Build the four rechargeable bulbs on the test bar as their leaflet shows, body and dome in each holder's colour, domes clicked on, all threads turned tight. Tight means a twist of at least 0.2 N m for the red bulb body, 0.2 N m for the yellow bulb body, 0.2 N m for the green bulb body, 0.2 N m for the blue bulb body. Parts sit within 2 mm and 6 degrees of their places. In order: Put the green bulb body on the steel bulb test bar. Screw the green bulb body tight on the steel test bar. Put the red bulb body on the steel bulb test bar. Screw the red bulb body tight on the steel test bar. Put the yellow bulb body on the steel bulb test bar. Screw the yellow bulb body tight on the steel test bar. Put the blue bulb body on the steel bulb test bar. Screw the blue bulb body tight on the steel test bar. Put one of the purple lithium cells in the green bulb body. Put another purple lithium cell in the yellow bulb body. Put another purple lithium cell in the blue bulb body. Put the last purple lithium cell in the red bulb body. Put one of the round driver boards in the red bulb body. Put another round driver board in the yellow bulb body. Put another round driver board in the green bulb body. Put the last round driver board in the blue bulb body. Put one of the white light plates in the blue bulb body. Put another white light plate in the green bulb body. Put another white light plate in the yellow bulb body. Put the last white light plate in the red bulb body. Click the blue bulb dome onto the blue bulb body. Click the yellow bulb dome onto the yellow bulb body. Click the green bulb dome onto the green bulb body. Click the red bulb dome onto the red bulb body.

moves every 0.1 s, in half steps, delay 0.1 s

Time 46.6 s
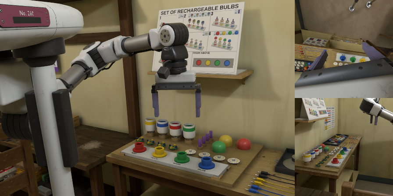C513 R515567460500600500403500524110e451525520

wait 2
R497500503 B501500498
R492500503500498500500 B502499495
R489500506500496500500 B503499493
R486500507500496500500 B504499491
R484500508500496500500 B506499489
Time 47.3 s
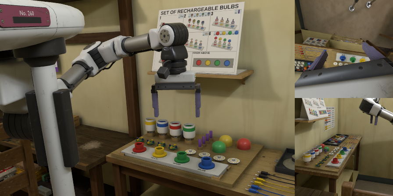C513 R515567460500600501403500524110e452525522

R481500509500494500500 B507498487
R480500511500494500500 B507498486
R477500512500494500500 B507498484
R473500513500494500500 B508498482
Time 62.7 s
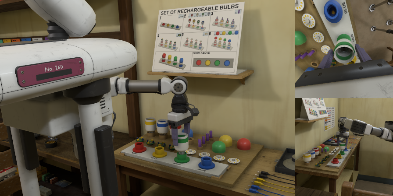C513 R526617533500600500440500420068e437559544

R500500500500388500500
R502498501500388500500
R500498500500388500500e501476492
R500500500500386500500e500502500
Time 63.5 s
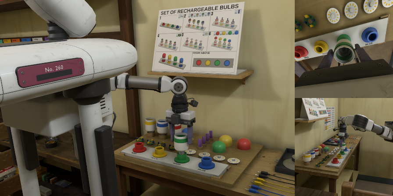C513 R526617533500600500585500447068e437552542

R500500500499432502500
hold
R500500500500496500500
R500502500500500500486
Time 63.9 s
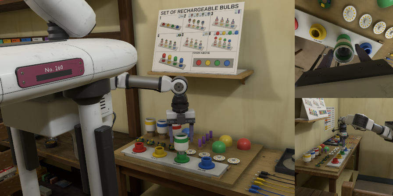C513 R526617533500600500600500495068e437550541

R500500500
hold
hold
hold
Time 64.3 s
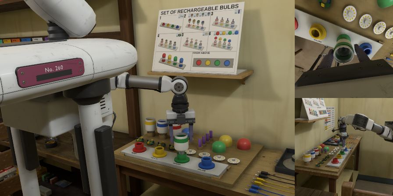C513 R526617533500600500600500495058e437550541

hold
R502500501501508498500
R502500501501544498500
R503502499501582498500
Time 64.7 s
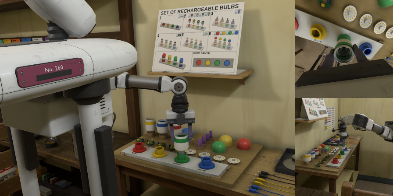C513 R526617533500600500600500493056e437550541

R503502499500602500500e499538513
R503502499498606499500
R500502500498606499500
R500502500499606497500
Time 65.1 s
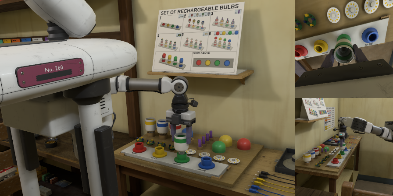C513 R526617533499600500567500426056e437558544

R500502500499606497500
R500502500498606499500
R500502500498606499500
R500502500498606499500
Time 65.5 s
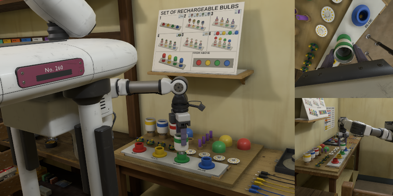C513 R526617533500600500505500400056e438562545

R500502500498604499500
R500502500498604499500
R499502502498606499500
R501502503498606499500
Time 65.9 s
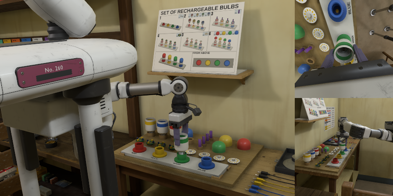C513 R526617533500600500435500424056e438567546

R501502503500606500500
R501502503500606500500
R501502503500606500500
R501504503498606499500
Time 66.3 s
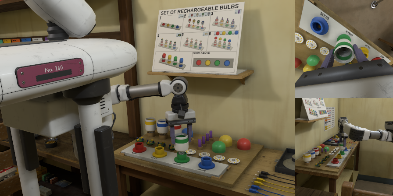C513 R526618533500600500400500502056e438572546

R503502503500604500500e502502501
R503502503500604500500e503488499
R503502503500606500500
R504504502501606498500
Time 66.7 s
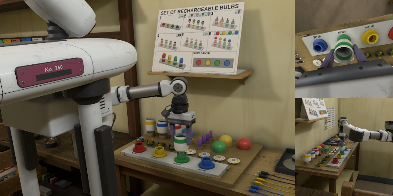C513 R525618533500600500429500571056e438572546

R504504502499606497500
R504504502498598499509
R504502502500562500500
R504502500501524498500
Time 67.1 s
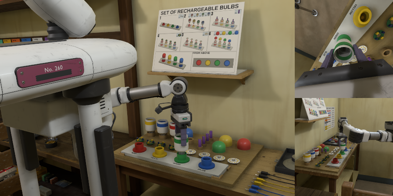C513 R525618533499600500494500600056e439575547

hold
hold
hold
R500500500500492500500
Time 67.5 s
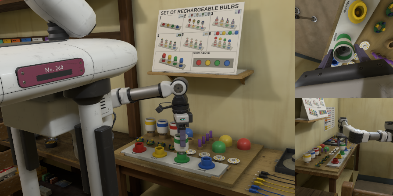C513 R526618533500600500498500600065e439575547

R499500502500454500500
R499500502500412500500
R500500500500392500500
R501500498500388500500
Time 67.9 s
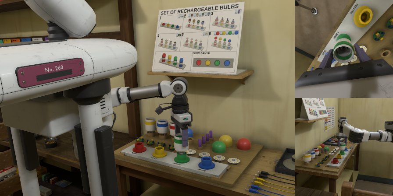C513 R526618533500600500466500594065e438573546

R500500500500386500500
R499500502500386500500
R500500500500386500500
R500500500500386500500
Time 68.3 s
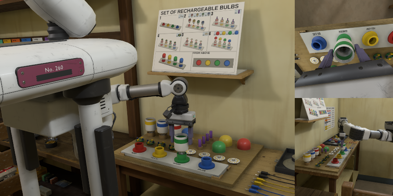C513 R526618533500600500404500529065e438568546

R500500500500388500500
R500498500500388500500
R500498500500386500500
R500500500500386500500
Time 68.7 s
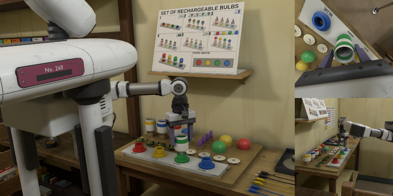C513 R526618533500600500409500459065e437564545

R500500500500386500500
R500500500500388500500
R499500502500388500500
R499500502500386500500
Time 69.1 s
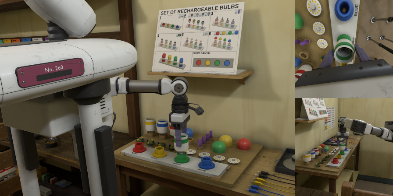C513 R526618533500600500469500405065e437558544

R500498500500386500500
R500498500500386500500
R500500500500388500500e500500500
R500500500500388500500e499506502
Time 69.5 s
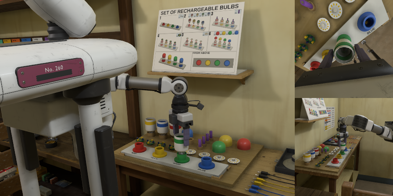C513 R526618533500600500559500419065e437552542

R500502500500388500500e500500500
R500500500502386501500e499506502
R500500500502386501500
R500500500500394500500e501496498
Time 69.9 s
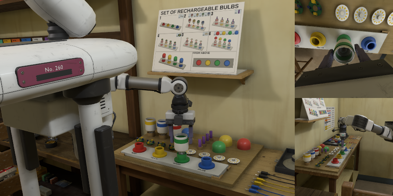C513 R526618533500600500598500478065e437552542

R500498500500434500500
R500500500500474500500
hold
hold
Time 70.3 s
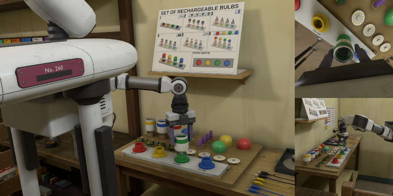C513 R526618533500600500596500529065e437551541

R500500500500456500500e502502501
R500500500500410500500e500512504
R500500500500388500500
R500500500500394500500e500482494
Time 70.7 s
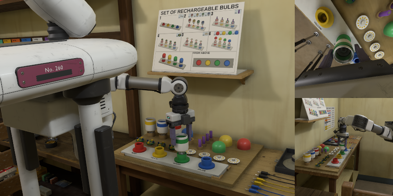C513 R526618533500600500582500557065e437552542

R500498500500432500500
hold
hold
hold
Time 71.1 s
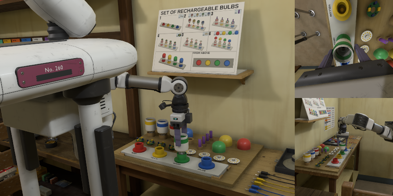C513 R526618533500600500544500590065e437549541

R501500498500500500489
hold
R500500500
hold
hold
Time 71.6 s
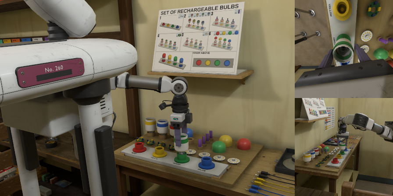C513 R526618533500600500544500590065e437549541

hold
R501500503500526500500
R501502503500570500500
R501502503500600500500
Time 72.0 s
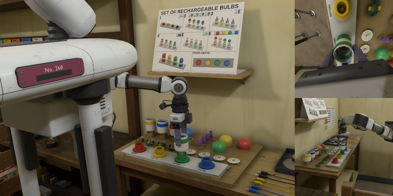C513 R526618533500600500550500587057e437550541

R501502503500612500500
R501502503500614500500e502538512
R501502503500614500500
R501502503498616499500
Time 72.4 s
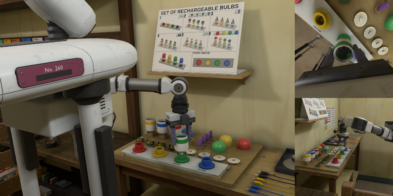C513 R526618533500600500598500518057e437558544

R501502503498616499500
R501502503501614498500
R504502502501614498500
R504502502498614499500
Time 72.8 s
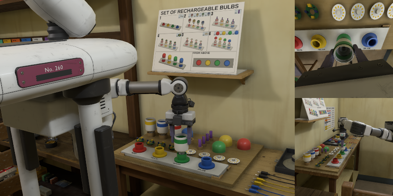C513 R526618533500600500585500448057e437562545

R504502502498614499500
R504502502499616497500e502532505
R504502502499616497500
R504504502499614497500
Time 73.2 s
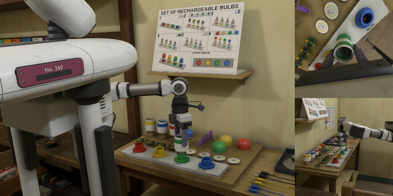C513 R526618533499600500509501400057e438569546

R502504501498614499500
R503504499498614499500
R503504499498616499500
R503504499498616499500
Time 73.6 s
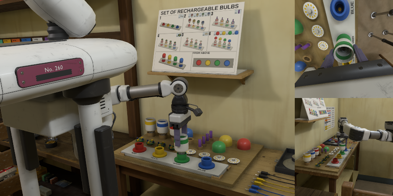C513 R526618533500600501441500419057e438571546

R503504499498614499500e498494499
R503504499498614499500
R503504499498616499500
R503504499497614501500
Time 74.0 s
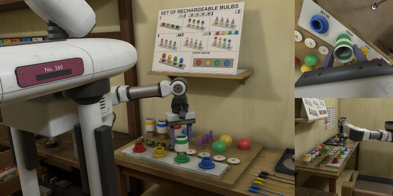C513 R526618533500600501400500500057e438573546

R503504499498614499500
R503504499498614499500e500500500
R503504499498614499500e496482498
R502504501498614499500
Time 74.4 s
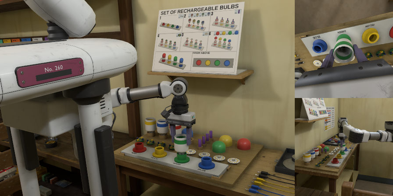C513 R526618533500600500425500566057e439574546

R502504501498616499500
R502504501498590499509
R503502499498546499500
hold
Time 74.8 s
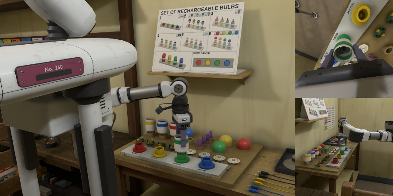C513 R526619533500600500492500600057e439574546

hold
R500502500
hold
R500500500500476500500
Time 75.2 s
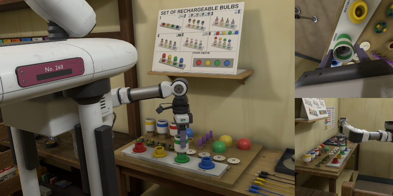C513 R526619533500600500498500600066e439574547

R500500500502432501500
R500500500502400501500
R500500500500388500500
R499500502500388500500
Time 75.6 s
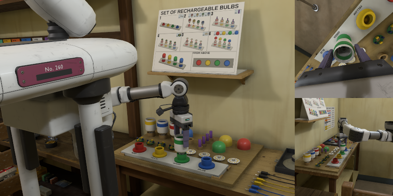C513 R526619533500600500457500590066e439572546

R499500502500388500500
R500500500500388500500
R500498500500388500500
R500498500500388500500
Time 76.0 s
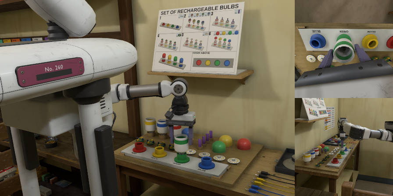C513 R526619533500600500402500520066e438567545

R500500500502388501500
R500500500500388500500
R500500500500388500500
R500500500500388500500
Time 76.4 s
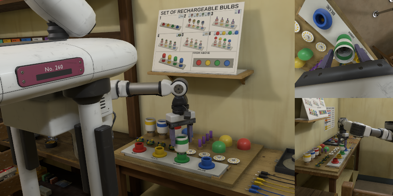C513 R526619533500600500413500451066e437562545

R500500500500388500500
R500500500500388500500
R499498502500388500500
R500498500500388500500
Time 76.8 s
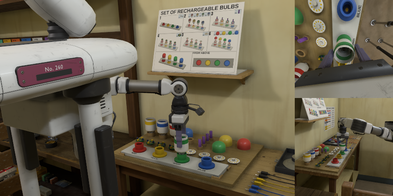C513 R526619533500600500487500401066e437555543

R500500500500388500500
R500500500500388500500e501498498
R500500500500388500500e499510502
R500500500500388500500
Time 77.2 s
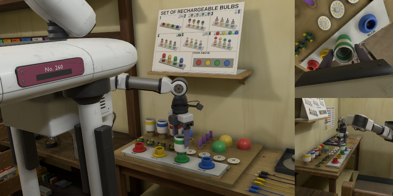C513 R526619533500600500556500417066e437552542

R500500500500388500500e499504502
R500500500500388500500e501506503
R500500500500388500500e501494498
R500500500499388502500e502502501
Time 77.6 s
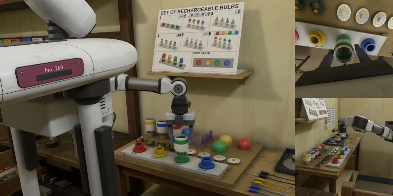C513 R526619533501600500600499495066e437552542

R500500500499388502500e502502501
R502500501500390500500
R500500500502388501500
R498498499500412500500
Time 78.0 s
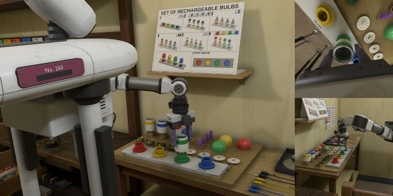C513 R526619533500600500572500569066e438548541

R500498500500456500500
hold
hold
hold
